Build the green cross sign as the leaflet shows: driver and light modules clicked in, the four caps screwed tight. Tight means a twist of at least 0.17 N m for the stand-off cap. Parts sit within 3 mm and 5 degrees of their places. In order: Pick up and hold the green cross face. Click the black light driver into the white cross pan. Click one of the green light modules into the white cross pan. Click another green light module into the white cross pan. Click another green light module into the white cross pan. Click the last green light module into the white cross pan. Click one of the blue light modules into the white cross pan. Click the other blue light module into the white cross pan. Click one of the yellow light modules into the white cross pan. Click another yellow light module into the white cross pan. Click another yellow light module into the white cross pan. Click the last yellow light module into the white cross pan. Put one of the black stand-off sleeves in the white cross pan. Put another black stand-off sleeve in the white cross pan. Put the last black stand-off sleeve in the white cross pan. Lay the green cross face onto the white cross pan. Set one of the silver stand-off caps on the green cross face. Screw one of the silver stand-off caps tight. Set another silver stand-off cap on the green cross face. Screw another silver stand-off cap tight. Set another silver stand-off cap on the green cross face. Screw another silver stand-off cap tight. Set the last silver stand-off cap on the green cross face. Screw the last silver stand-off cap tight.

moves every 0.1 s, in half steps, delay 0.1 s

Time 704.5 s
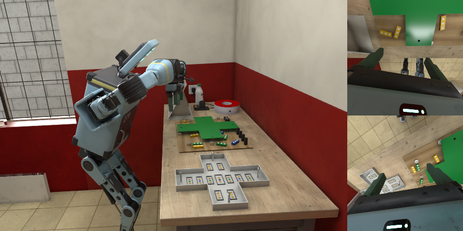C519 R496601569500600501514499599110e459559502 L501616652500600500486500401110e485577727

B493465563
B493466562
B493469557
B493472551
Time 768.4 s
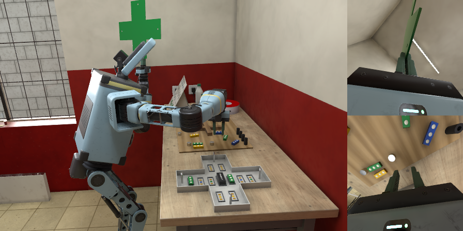C519 R557642575499600500597500474033e517594510 L442542712505400507444491417004e433662668

R550500594500510498500
R546508583502508498500
R541518573502508500500
R530528554500506500500
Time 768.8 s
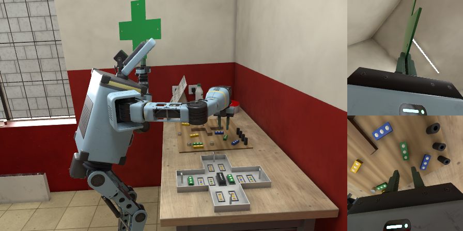C519 R567644594500600500595500467033e524595530 L442542712505400507444491417004e433662668

R521536538
R511536519500502498500
R504530506
R500518500
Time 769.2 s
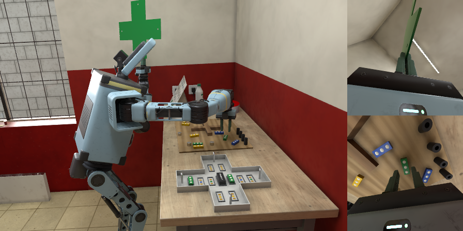C519 R570651600500600500594500466033e524598537 L442542712505400507444491417004e433662668

hold
hold
R500500498
hold
hold
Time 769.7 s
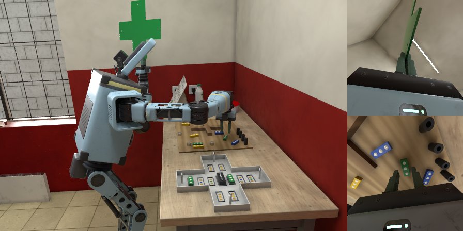C519 R570652599500600500594500466033e524598537 L442542712505400507444491417004e433662668

hold
R500506498
R498514494
R499524492
R498530494
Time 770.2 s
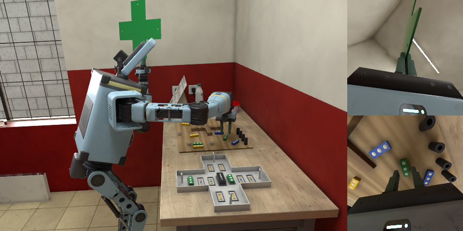C519 R570655599500600500594500466033e524600536 L442542712505400507444491417004e433662668

R500530496
R500524498
hold
R500504500
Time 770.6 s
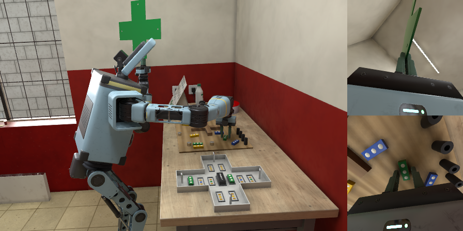C519 R570660598500600500594500466033e524602536 L442542712505400507444491417004e433662668

hold
R500500500500500500467
hold
hold
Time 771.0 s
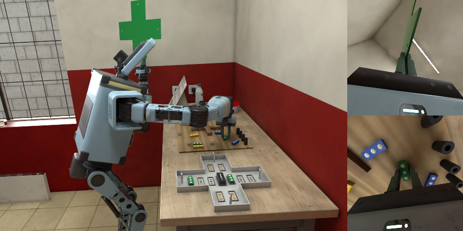C519 R570660598500600500594500466019e524602536 L442542712505400507444491417004e433662668

hold
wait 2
R500482500
R500460500
R498438496
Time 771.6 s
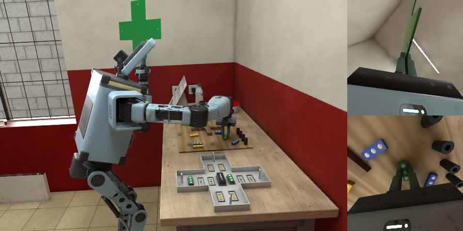C519 R570657598500600500594500466019e524600535 L442542712505400507444491417004e433662668

R495430488500498500500e499462484
R490432469500496500500
R482444449500494500500
R475466424500492502500
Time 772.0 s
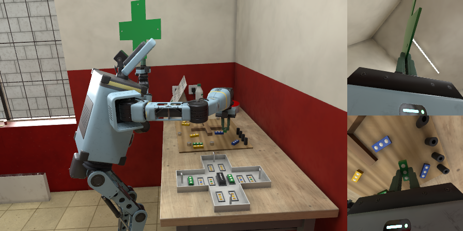C519 R568643594501600500595499468019e523593528 L442542712505400507444491417004e433662669

R470486408500490502500
R467496397500490500500
R463498393500490500500
R463500393500490502500
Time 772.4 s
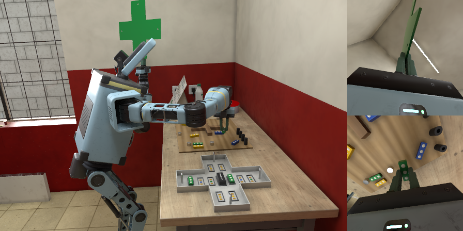C519 R562640573501600500597499475019e516594507 L442542712505400507444491417004e433662669

R463500393500490502500
R463500393500488502500
R463500393500488500500
R465500395498490500500
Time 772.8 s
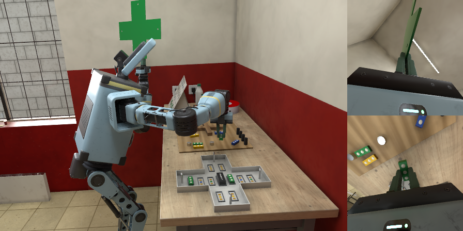C519 R554640550500600501599500483019e503594489 L442542712505400507444491417004e433662669

R465500393498490502500
R463500393500490502500
R463500393500490500500
R463500395500488500500
